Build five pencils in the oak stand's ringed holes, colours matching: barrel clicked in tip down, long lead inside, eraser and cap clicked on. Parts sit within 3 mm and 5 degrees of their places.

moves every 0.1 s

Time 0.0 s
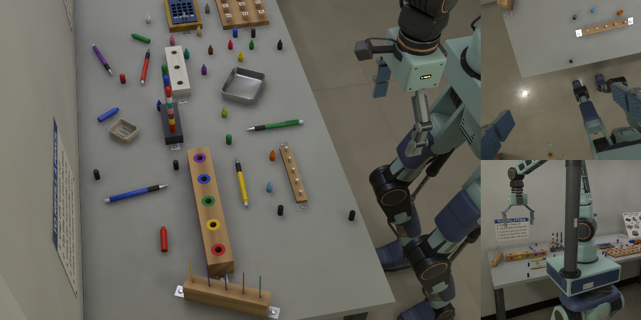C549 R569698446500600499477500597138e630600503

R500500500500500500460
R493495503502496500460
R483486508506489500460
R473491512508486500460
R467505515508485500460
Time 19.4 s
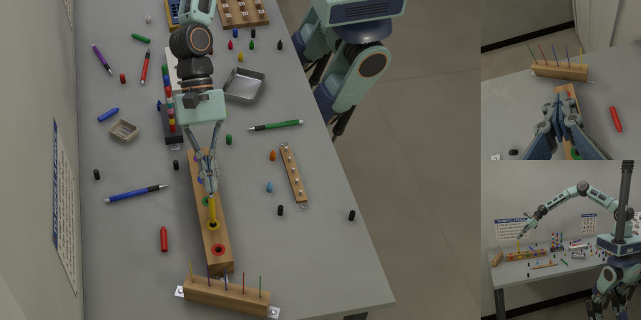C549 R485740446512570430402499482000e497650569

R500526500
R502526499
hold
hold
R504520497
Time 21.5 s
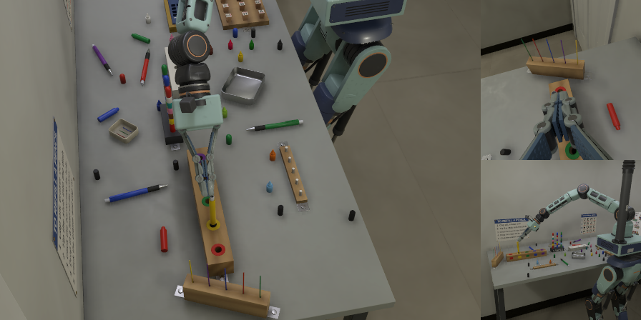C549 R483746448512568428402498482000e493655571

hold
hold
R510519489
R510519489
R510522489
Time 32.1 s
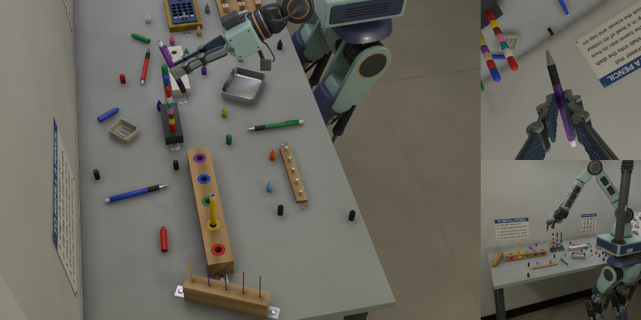C549 R470720506411542481509476403012e545618566

R525533469507496515500
R520540475508497514500
R515544481508497514500
R510544487507498513500
R507541492506498511500
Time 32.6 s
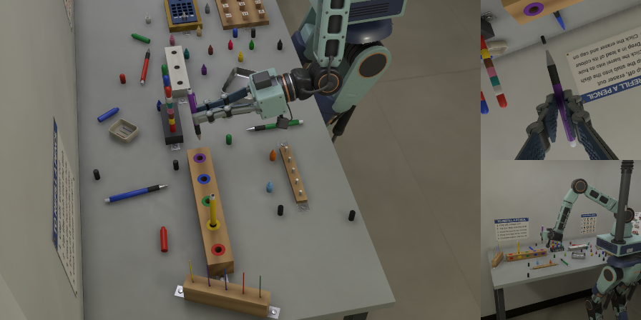C549 R479741493404519482517494402012e552647540

R503533497505499508500
R500522500503499504500
R500511501501499501500
hold
R500499500
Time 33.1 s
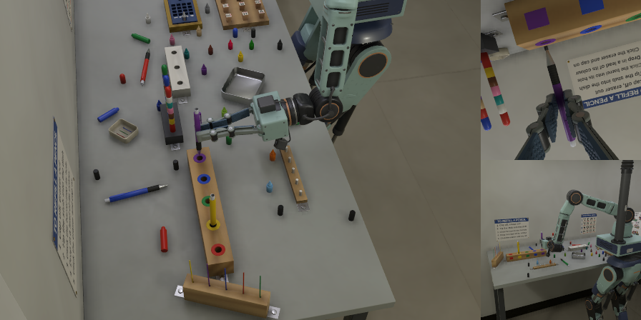C549 R480752493403512481519500402012e554660534

hold
hold
R500505500
R500510499499500501500
R500513499
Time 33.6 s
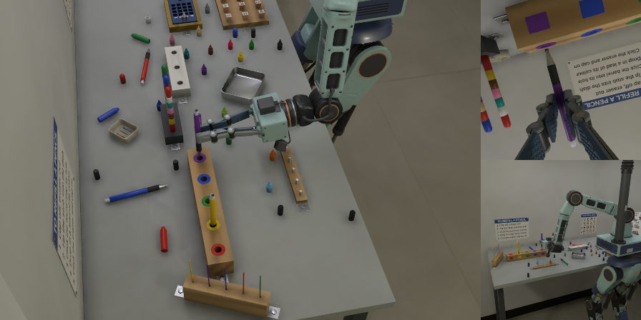C549 R480754492402512481519500402012e554663533

R500514500500500500500
R500513500
R500512500
R500512500
R500511501
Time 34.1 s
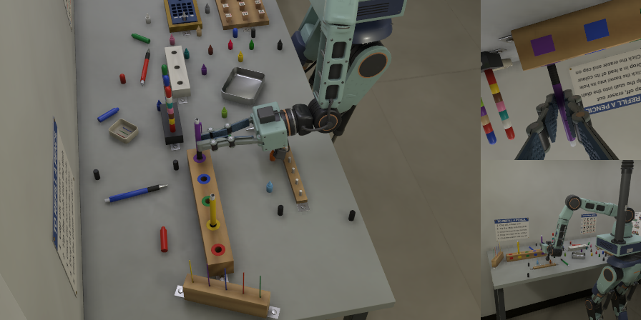C549 R480760492402511481519500402012e554669531

R500510500
hold
hold
R500503500
R500501500500500499514
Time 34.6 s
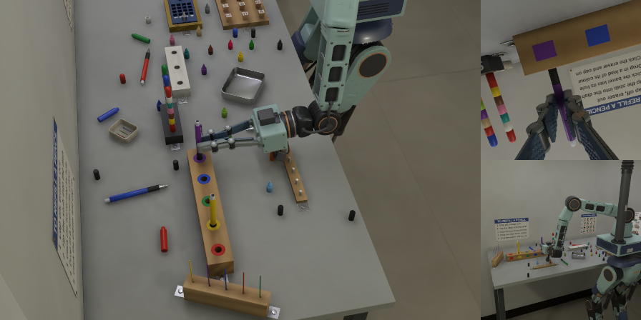C549 R480761492402511481519499402013e554670531

hold
hold
hold
hold
hold
R513495503
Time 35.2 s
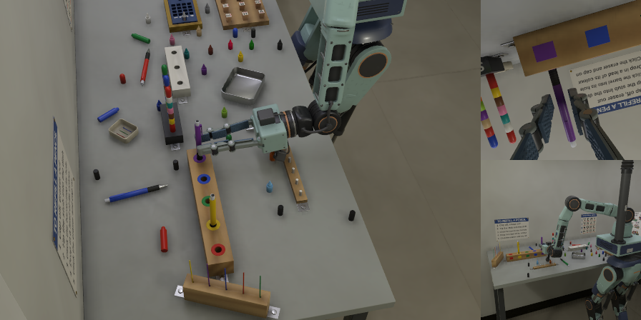C549 R481761493402511481519499402026e554670531

R528491508501500498500
R538492516502500494500
R539496525502500490500
R540500531502500488500
R539503534503500488500
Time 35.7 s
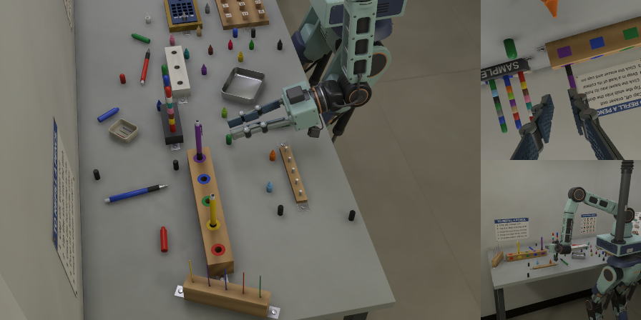C549 R501759504406527481520500402026e560656535

R538506534503500488500
R537507535503500487500
R537509535503500487500
R535511534503501488500
R532515531503501489500
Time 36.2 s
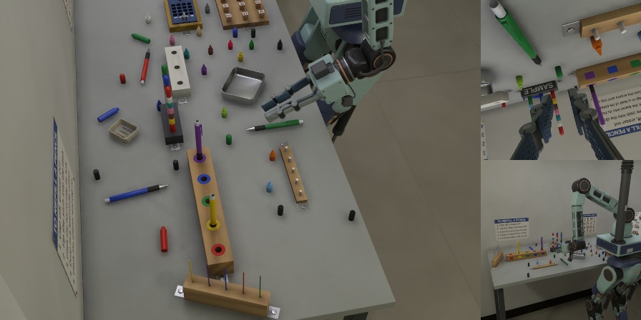C549 R522764523415548481521500402026e563644540

R527517527503501490500
R517519517502500492500
R509519509502500495500
R503512504
R501504501
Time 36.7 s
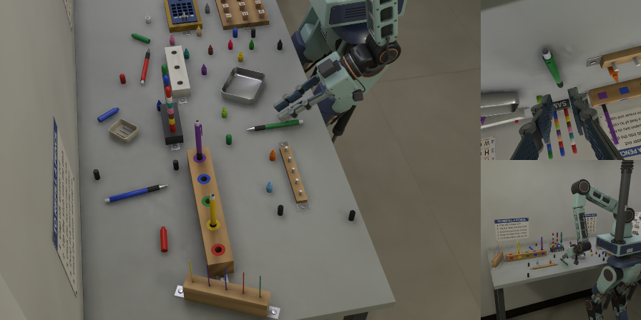C549 R528772530419557483521501402026e564646539

hold
hold
R500508499500501499500
R500515500500502499500
R499517500
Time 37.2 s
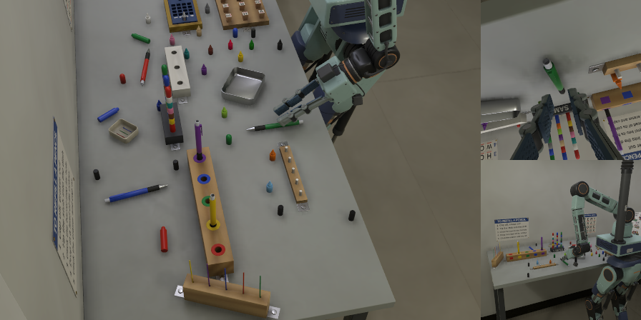C549 R528776529420558484519500402026e564649538

R500517500
R500514500
R500510500
hold
hold
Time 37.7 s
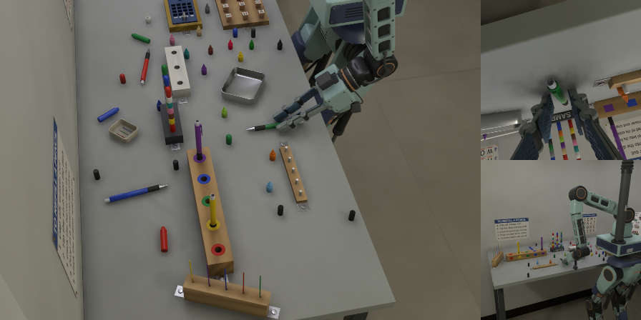C549 R528781529420557484519500402026e565655535

R500501500500500500474
hold
hold
R500500501
hold
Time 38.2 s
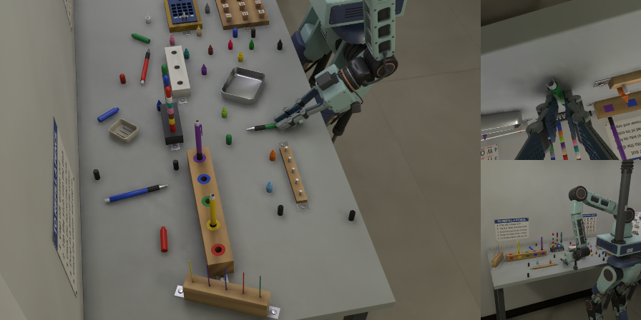C549 R528781529419557484519500402012e565656535

hold
hold
hold
R499485499496502497500
R498470497492503494500
R495464494490505491500
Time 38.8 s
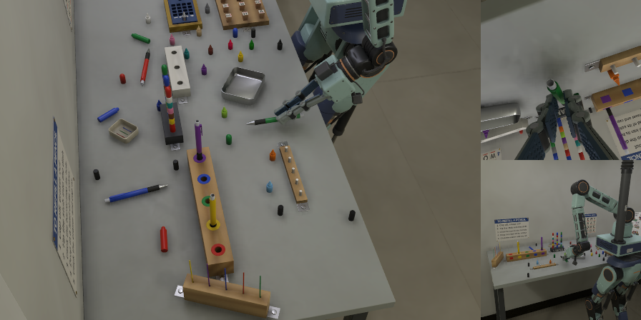C549 R528773529423561482516491402012e562647539

R493465490489506489500
R491466486488507488500
R489467485487507489500
R487467483487507488500
R487468481488507488500
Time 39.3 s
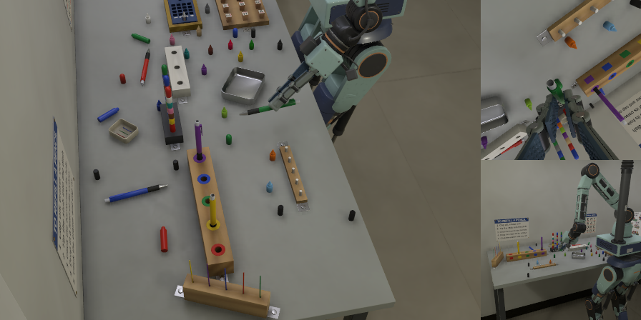C549 R522754520435572475498467406012e551622558

R486469480489508488500
R485470479489508488500
R485472479489508487500
R484472477489508487500
R484473476490508487500
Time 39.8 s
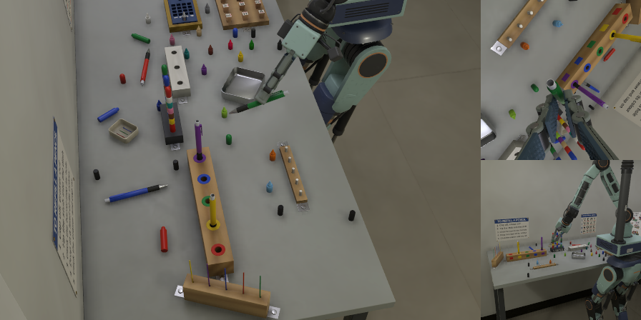C549 R514738509449580469475451416012e545610578

R483475476490508487500
R482475475490509486500
R482476475491509486500
R482478474491509486500
R481480473491509486500
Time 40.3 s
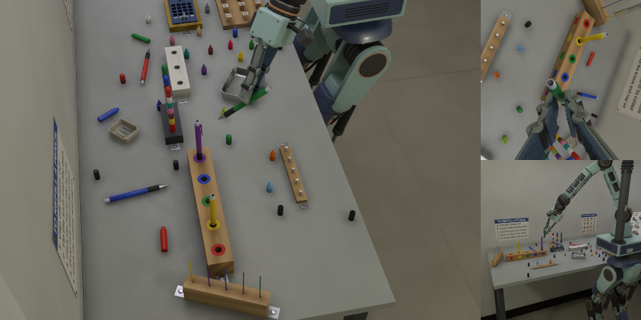C549 R504725495465585461448448432012e540607587

R480482472492509486500
R479483471492509486500
R479487470493509485500
R479492470493509485500
R478498469493509485500
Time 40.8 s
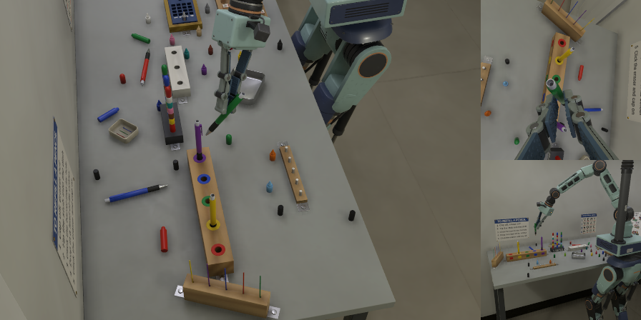C549 R492718479482587455424458450012e522614586

R478505469494510485500
R480514472494510485500
R484523476494509485500
R487530482495509485500
R491535486496509484500
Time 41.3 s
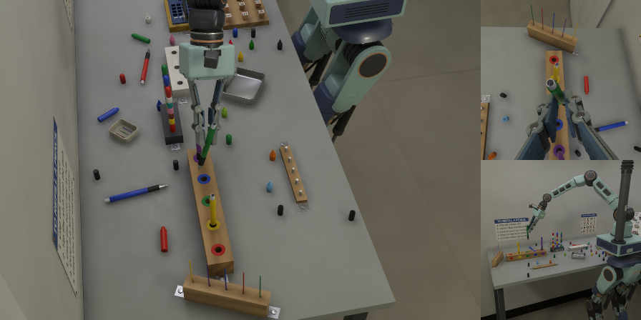C549 R482729466499586448407480468012e504631580

R495537491496509484500
R497536495496509486500
R500532498497507488500
R500525499499504492500
R500514500500502496500
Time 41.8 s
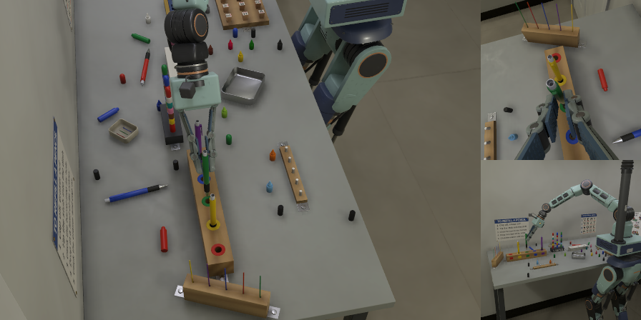C549 R481746464511582444402500480012e492647579

R501504500500501499500
hold
hold
R500506500
R501511500501500501500
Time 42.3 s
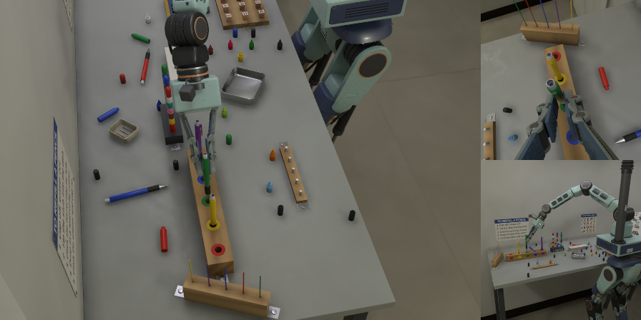C549 R481748464511582444402500481012e492648578

R501513500
R501514500
R500514500
R500513500
R500513501
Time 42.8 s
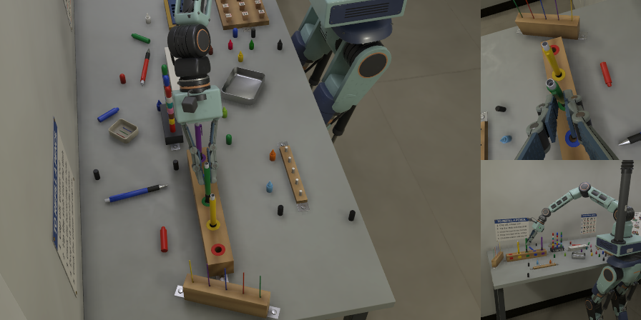C549 R482754464510582444402499481012e491652576

R501514501
R501514500
hold
hold
R500504500
R500501500501500500514
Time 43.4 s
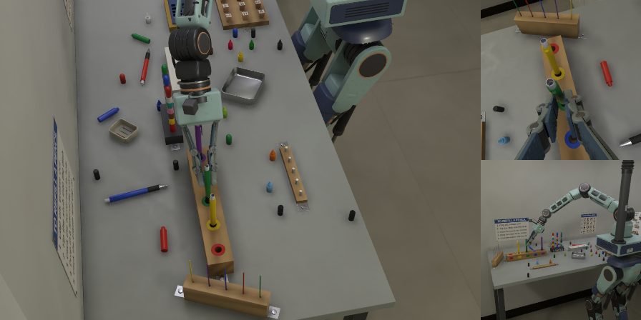C549 R482756463510582444402499481012e491653576

hold
hold
hold
hold
hold
R498486508501500500500
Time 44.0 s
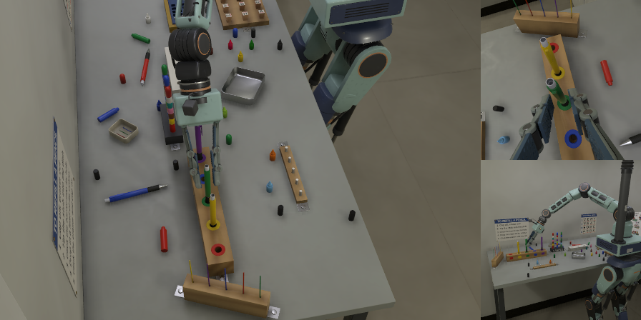C549 R482756464510582444402499481026e491653576

R496472517503500500500
R493459522508501500500
R493457523513501499500e514472507
R489456528516501500500e514475506
R485462537516501500500e512479506
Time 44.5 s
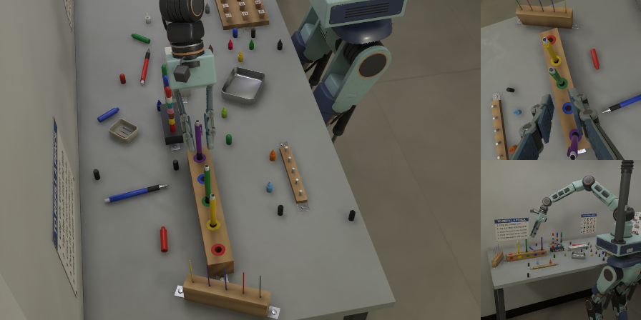C549 R478736476509591459402502483026e496638581

R482469542516501500500
R481475544516502500500
R479480547516502500500
R478484549517501500500
R478489551517501500500
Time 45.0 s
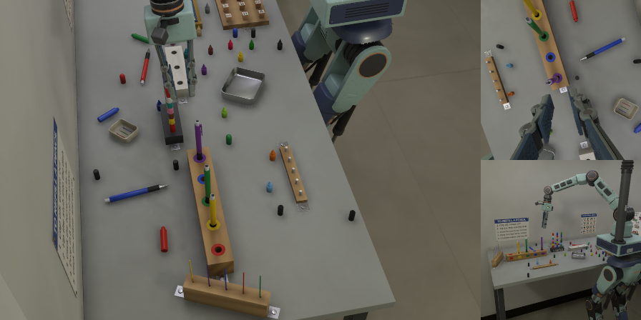C549 R468723501508599486401506487026e501631585

R478493551516502501500
R477496552517502501500
R477499552517502501500
R478503551517501501500
R477506551516501501500
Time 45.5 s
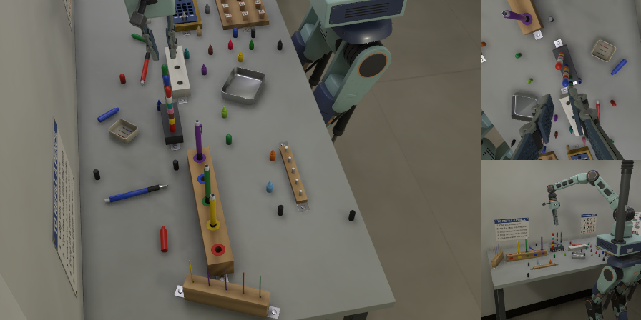C549 R456721529507599516401508492026e500630587

R477510550516502501500
R478514550517502502500e490511500
R479518549517501502500
R479521547516501502500
R480526545516501502500
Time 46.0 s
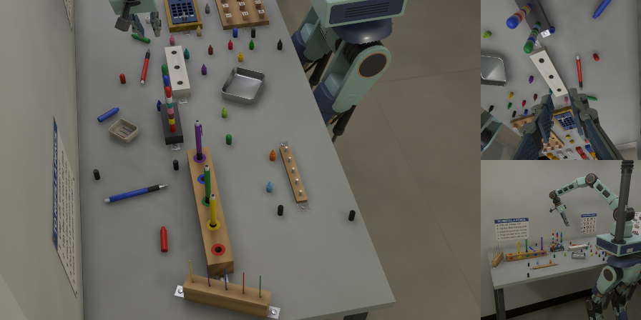C549 R444729556506590543400508498026e495636587

R482530541516501502500
R484536537516501503500
R485540534516501503500
R487545528516501503500
R490548523515501503500
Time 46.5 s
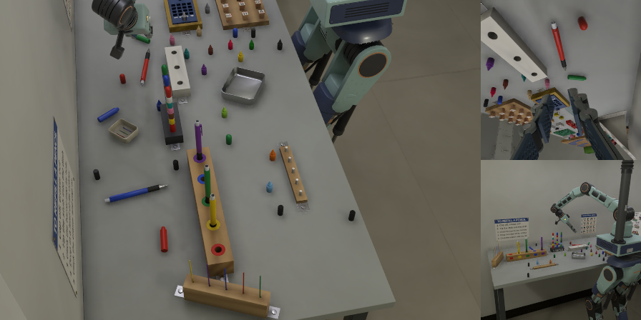C549 R436749576505573568400504502026e488653580

R494548515514500503500
R496544509513500503500
R498536504510499502500
R499525502505499501500
R500513501502500501500
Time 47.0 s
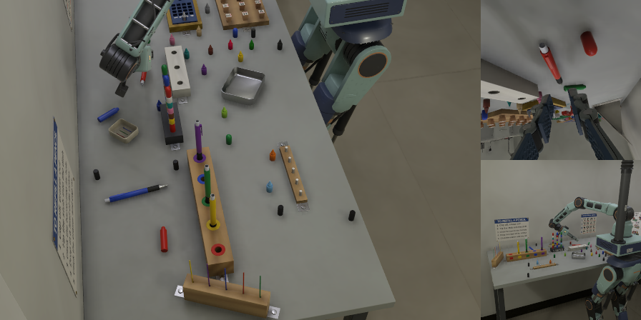C549 R434770581503558582400501503026e486679571

R500505500
hold
hold
R500507499
R501515499
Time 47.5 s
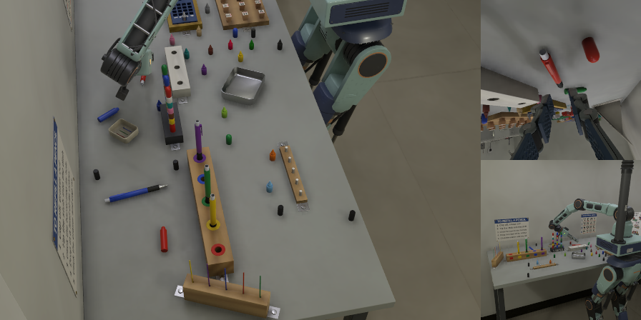C549 R434772581503557582400500503026e486681570

R501518499
R500517500
R500514500
R500510500
hold
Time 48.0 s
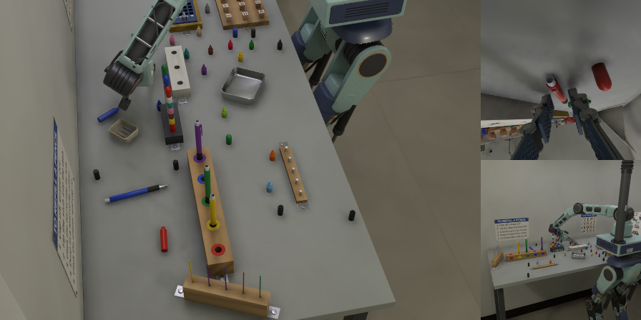C549 R434780581503557582400500504026e486689569

R500502500
R500500500500500500474
hold
hold
hold
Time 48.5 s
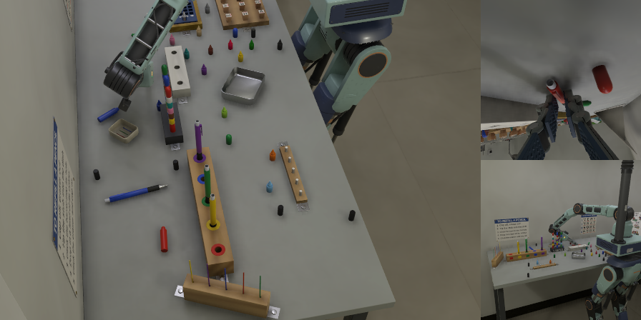C549 R434781581503557582400500503012e486689569

hold
hold
hold
hold
R500485499497500500500
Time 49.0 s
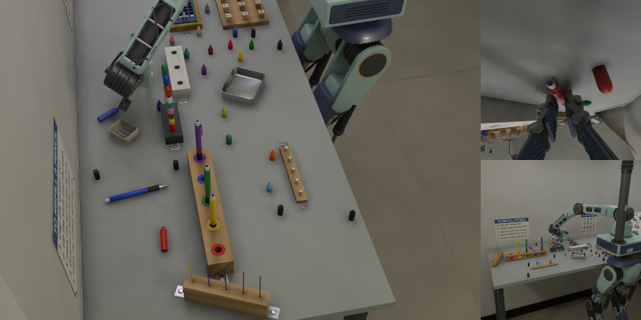C549 R434780581503557582400500503012e486689569

R499468498494499499500e495456512
R498454495490499498500
R497450490488500497500
R497453481487501497500
R497458472488500498500
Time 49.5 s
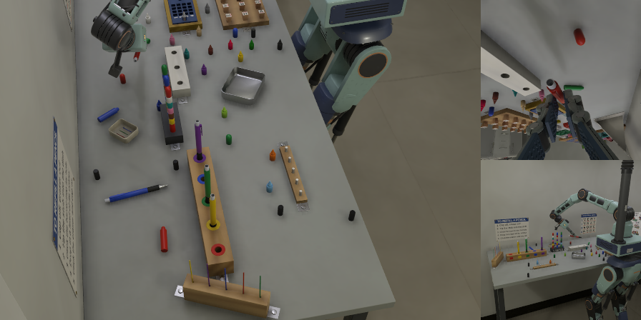C549 R433756574504573568400504502012e486662577

R499465462488499498500
R502472455487499498500
R504479451487499498500
R506484449487499498500
R509489447487499498500
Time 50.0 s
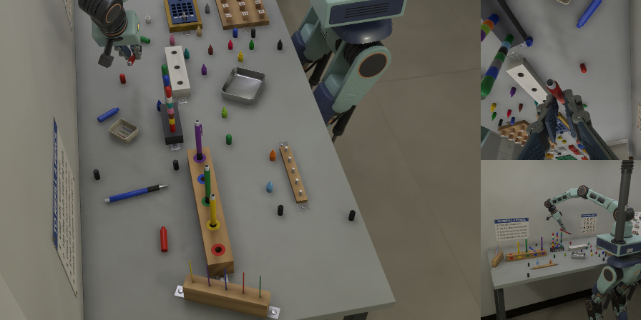C549 R434743548505587548400507498012e489657575

R510492448487499498500
R511494448487499499500
R512495448486499499500
R514497447486499499500
R515498447486499499500
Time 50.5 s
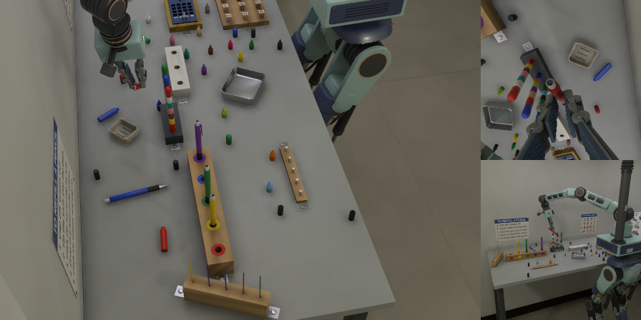C549 R441740519507596525401508494012e493660568

R516499447487499499500
R516499448487499499500
R517500448486499499500
R518500449486498499500
R519500448486499499500
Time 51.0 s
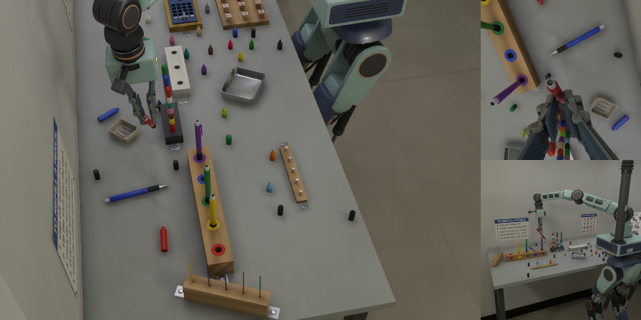C549 R450739491508600502401508489012e497665560

R519500449486499499500
R520501449486499499500
R521501449486499499500
R523502449486499500500e505504495
R524503450486499500500
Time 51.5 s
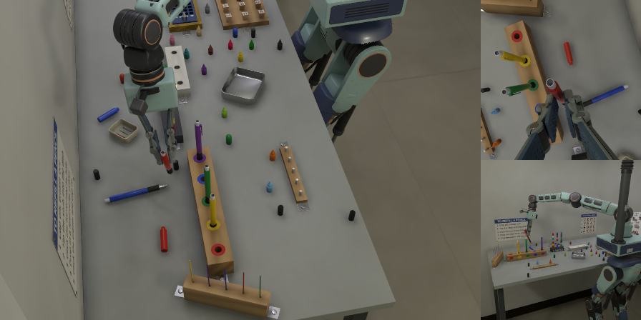C549 R462740463509597477401506486012e502670554

R525502451485498500500
R527503452485498500500
R529503454486499500500
R531503457486499500500
R533505463487499500500
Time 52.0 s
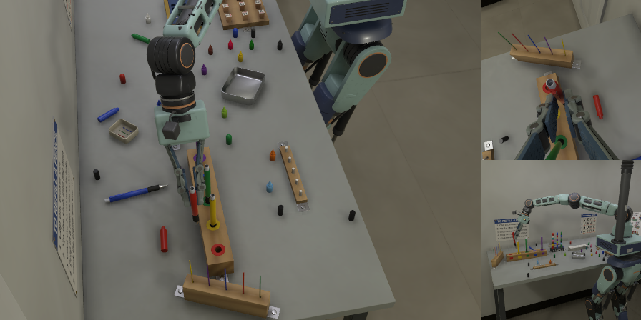C549 R478742438510588453402502482012e505671551

R531505472489499500500
R525509484491499500500
R516512496494500500500
R507508502
hold
